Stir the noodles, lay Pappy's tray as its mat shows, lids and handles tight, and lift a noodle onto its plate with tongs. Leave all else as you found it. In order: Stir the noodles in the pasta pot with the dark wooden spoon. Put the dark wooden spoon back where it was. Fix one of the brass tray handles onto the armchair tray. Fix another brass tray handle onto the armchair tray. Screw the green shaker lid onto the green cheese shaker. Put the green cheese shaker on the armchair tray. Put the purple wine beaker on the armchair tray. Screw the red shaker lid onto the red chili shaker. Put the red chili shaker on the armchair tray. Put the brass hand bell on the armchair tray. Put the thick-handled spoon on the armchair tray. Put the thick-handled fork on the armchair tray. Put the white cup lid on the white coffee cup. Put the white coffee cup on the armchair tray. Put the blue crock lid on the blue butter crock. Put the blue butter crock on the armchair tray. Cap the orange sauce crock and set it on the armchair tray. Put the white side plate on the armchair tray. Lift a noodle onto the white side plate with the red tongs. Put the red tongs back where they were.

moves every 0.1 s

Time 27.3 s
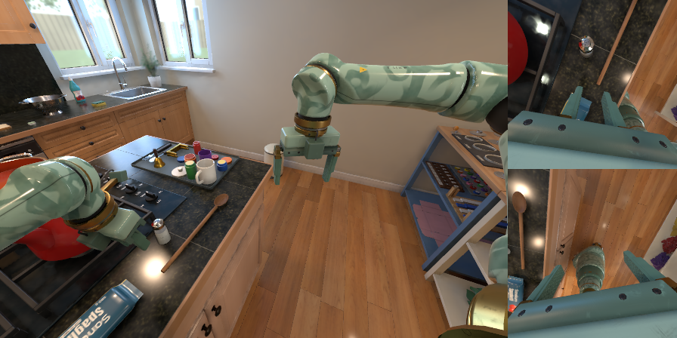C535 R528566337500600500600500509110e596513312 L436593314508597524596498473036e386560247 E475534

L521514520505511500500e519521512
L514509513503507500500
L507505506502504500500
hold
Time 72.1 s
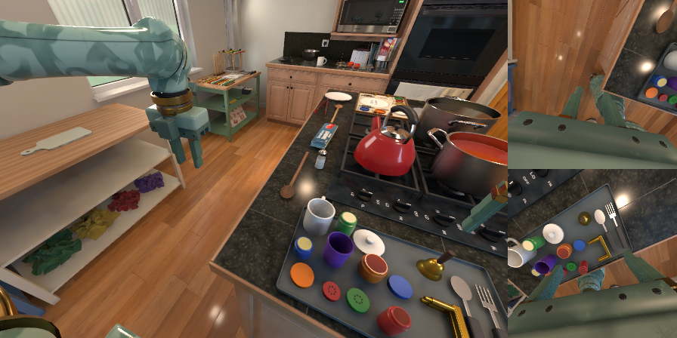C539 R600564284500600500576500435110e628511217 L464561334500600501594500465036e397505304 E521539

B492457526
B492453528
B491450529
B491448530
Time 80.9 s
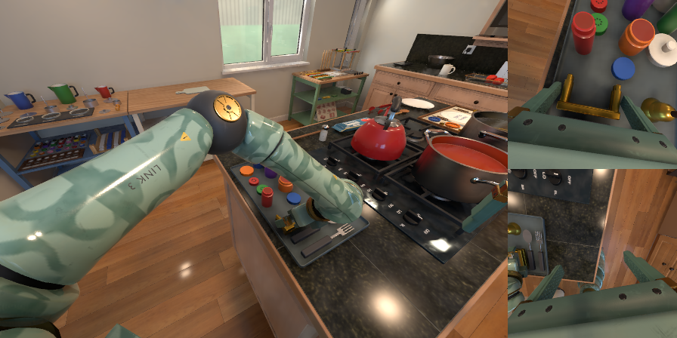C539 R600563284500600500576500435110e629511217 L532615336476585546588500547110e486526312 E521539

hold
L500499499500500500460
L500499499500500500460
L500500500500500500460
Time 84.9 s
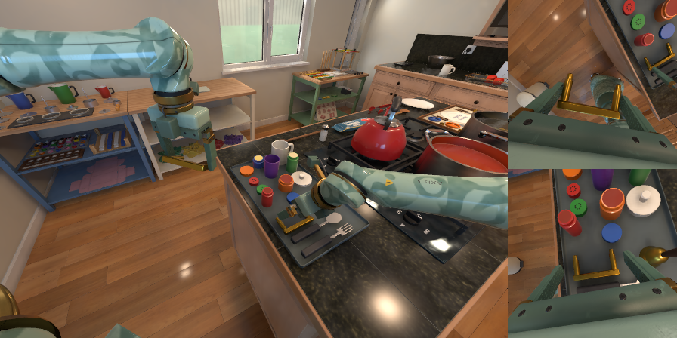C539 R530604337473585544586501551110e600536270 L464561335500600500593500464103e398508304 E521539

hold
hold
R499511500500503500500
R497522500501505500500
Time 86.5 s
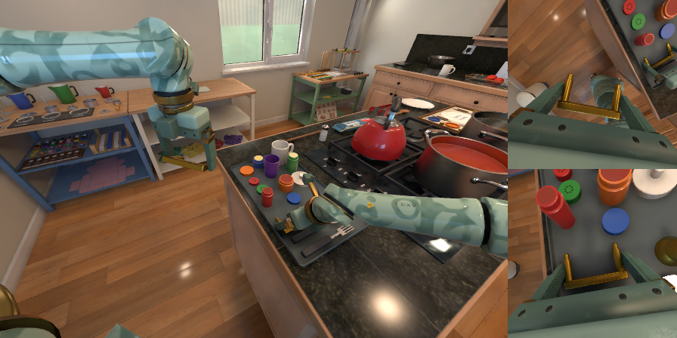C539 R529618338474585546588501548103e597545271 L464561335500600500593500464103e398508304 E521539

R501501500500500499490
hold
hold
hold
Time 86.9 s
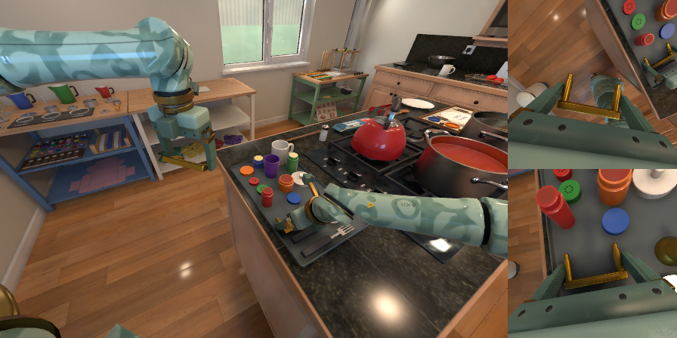C539 R529618338474585546588501548103e597545271 L464561335500600500593500464103e398508304 E521539

hold
R501491500
R502479499500501499500
R507466495499504500500
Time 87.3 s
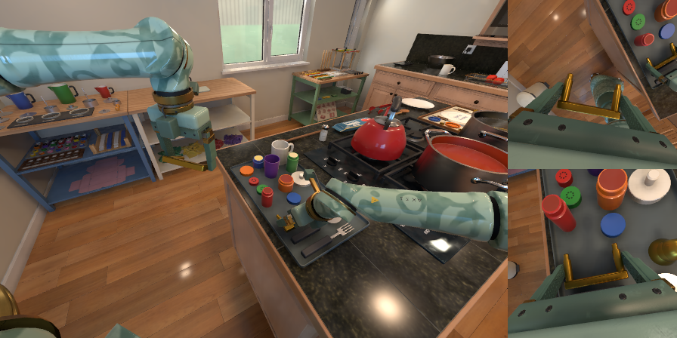C539 R530612337476585546588500547103e597542271 L464561335500600500593500464103e398508304 E521539

R515462488496507501500
R525465481494512501500
R532470476492515501500
R535474473492517501500
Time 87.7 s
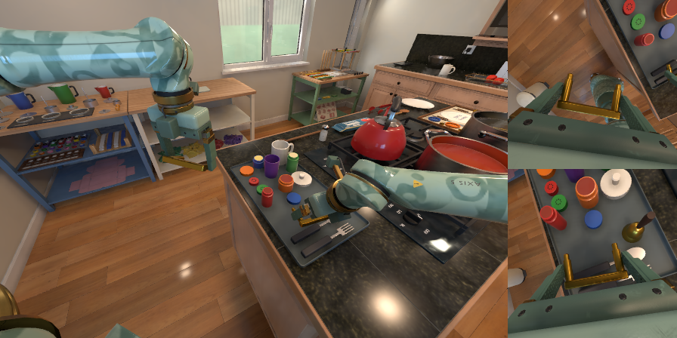C539 R541599329482589542595505530103e605531265 L464561335500600500593500464103e398508304 E521539

R535477473491517501500
R535478472491517501500
R535478472491517501500
R535478472491517501500
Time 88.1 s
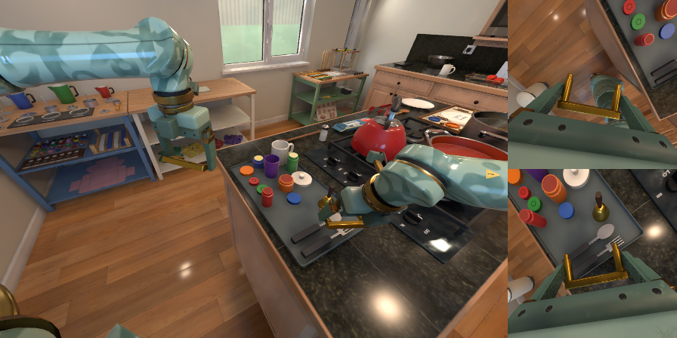C539 R555590318490593535599508505103e614523255 L464561335500600500593500464103e398508304 E521539

R535478472491517500500
R535478472491517500500
R535477472491517501500
R534477472491517501500
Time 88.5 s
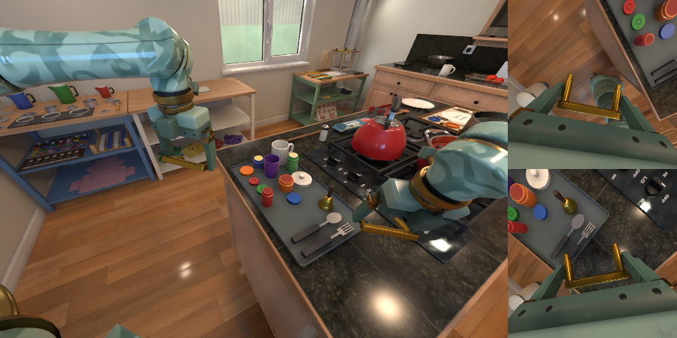C539 R570580307496597525598509481103e621517243 L464561335500600500593500464103e398508304 E521539

R535478471491517501500
R535478471491517501500
R534477471491517501500
R534477472491517501500
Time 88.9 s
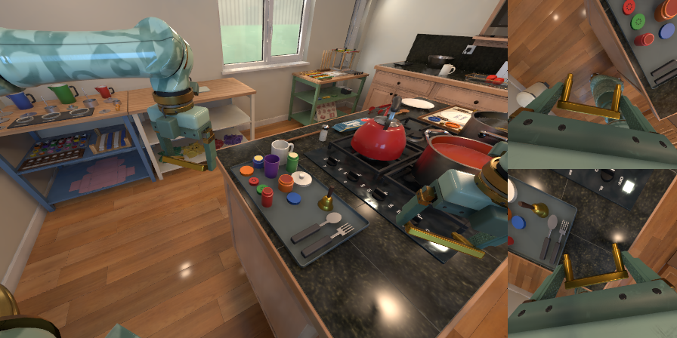C539 R584571295499599514590507457103e626514231 L464561335500600500593500464103e398508304 E521539

R534477472491517500500
R532478473491516500500
R528480475492515501500
R522485481494511501500
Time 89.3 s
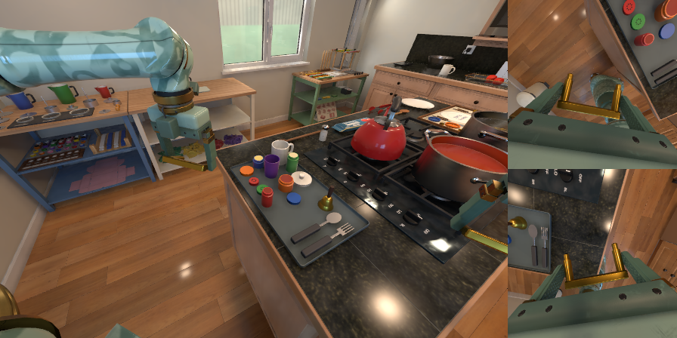C539 R597563285500600503578502438103e629512220 L464561335500600500593500464103e398508304 E521539

R515490487496507500500
R508495494498504499500
R502498498
hold
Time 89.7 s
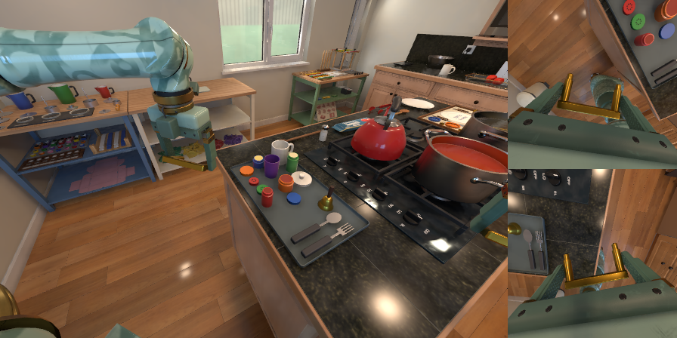C539 R600561283500600500575500434103e629511217 L464561335500600500593500464103e398508304 E521539

hold
hold
B502502499
B505507498
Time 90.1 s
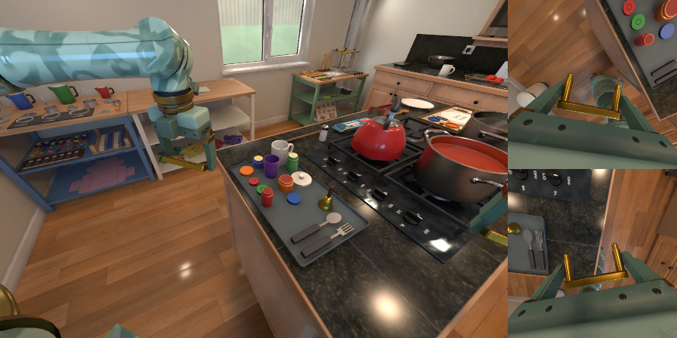C539 R599561283500600500575500434103e629511217 L464561335500600500593500464103e398508304 E521539

B508513497
B512518495
B516523494
B519528492
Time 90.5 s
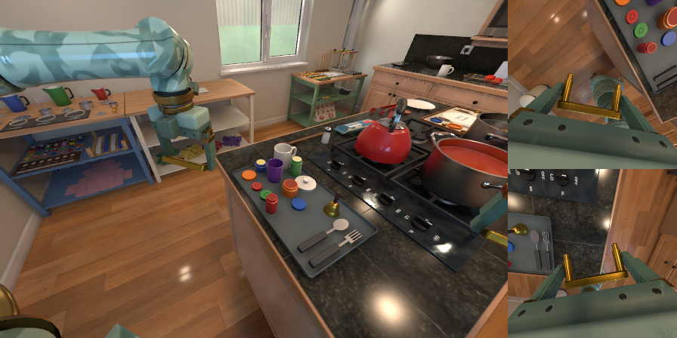C539 R599561283500600500575500434103e629511217 L464561335500600500593500464103e398508305 E521539

B522532491
B524535490
B526538490
B528541489
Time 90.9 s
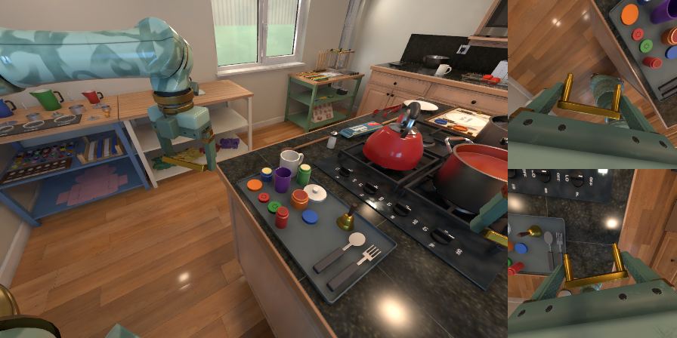C539 R599561283500600500575500434103e630511215 L464561335500600500593500464103e399508302 E521539

B529542489
B530542488
B530543488
B529543488
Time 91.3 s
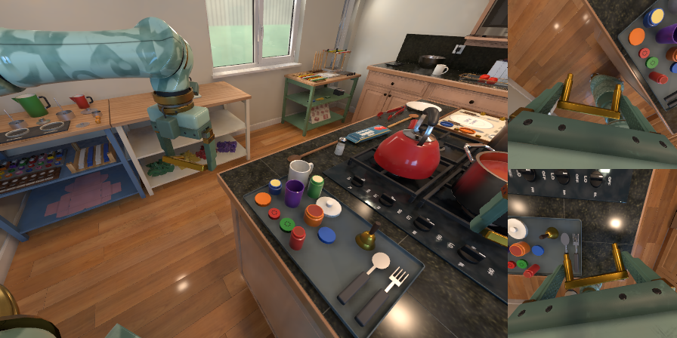C539 R599561283500600500575500434103e631511215 L464561335500600500593500464103e399508302 E521539

B528541489
B527539490
B525536491
B522532491
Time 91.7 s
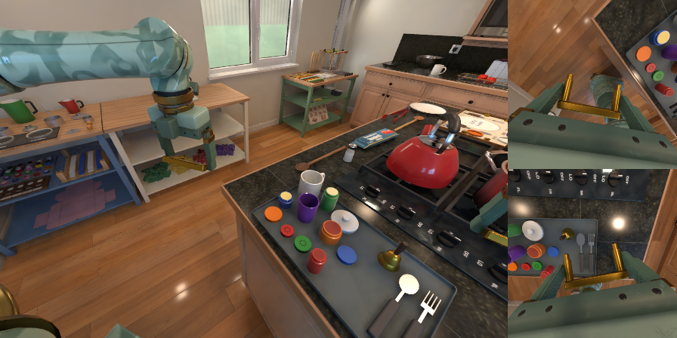C539 R599561283500600500575500434103e630511215 L464561335500600500593500464103e399508302 E521539

B519528492
B517524493
B514519495
B509514496
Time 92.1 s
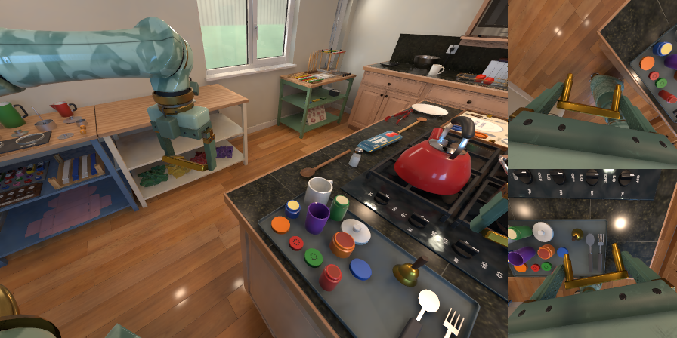C539 R600561283501600500575500434103e630511216 L464561335500600500593500464103e398508303 E521539

B505508498
B503504499
B503506499
B506513496
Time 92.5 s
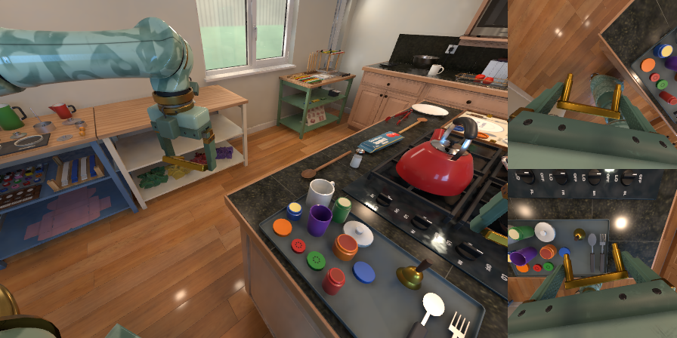C539 R599561283500600500575500434103e629511217 L464561335500600500593501464103e397508304 E521539

B511522494
B516530492
B520537490
B523543488
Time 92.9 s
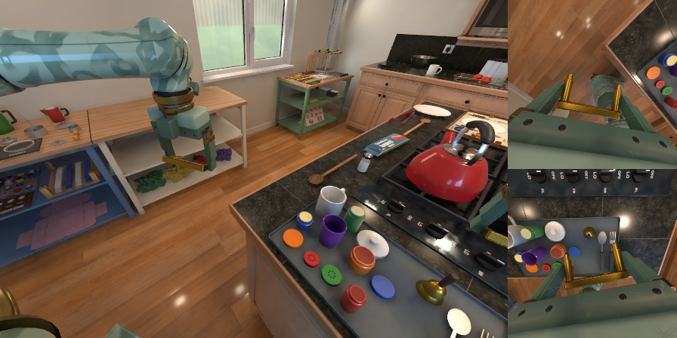C539 R599561283500600500575500434103e629511217 L464561335500600500593500464103e398508305 E521539

B525548487
B526552487
B528554486
B529555485
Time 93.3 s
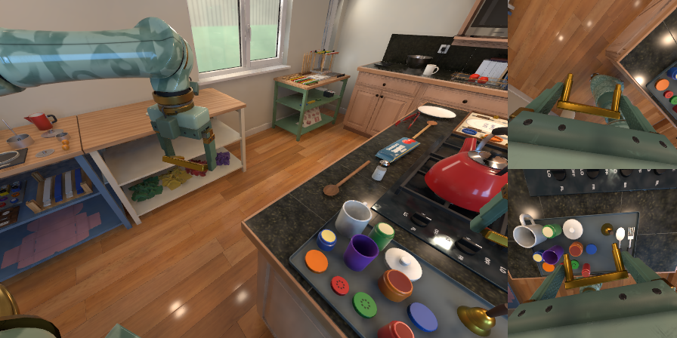C539 R600561283500600500575500434103e631511215 L464561335500600500593500464103e400508302 E521539

B529554485
B527552486
B525549488
B523544489
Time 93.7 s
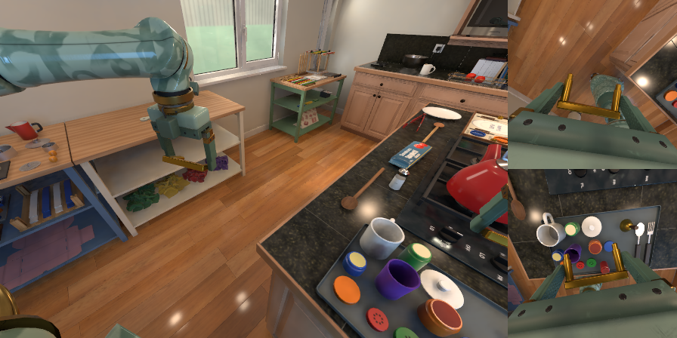C539 R599561283500600500575500434103e631511215 L464561335500600500593500464103e399508302 E521539

B520538490
R501500499500500501500 B517531491
B512524494
R501499498 B508515496
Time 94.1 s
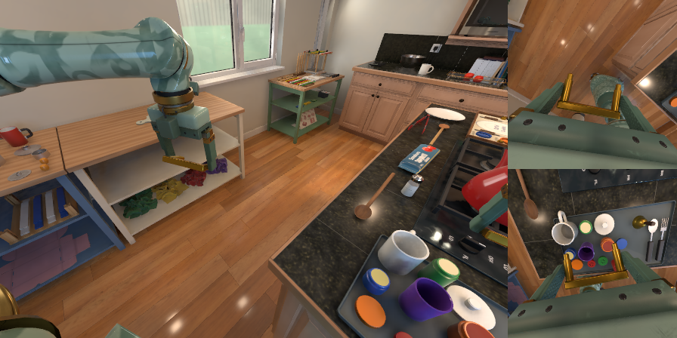C539 R599561283500600500575500434103e630511216 L464561335500600500593500464103e398508303 E521539

B504507498
B502506498
R502500498 B504514497
B509525494
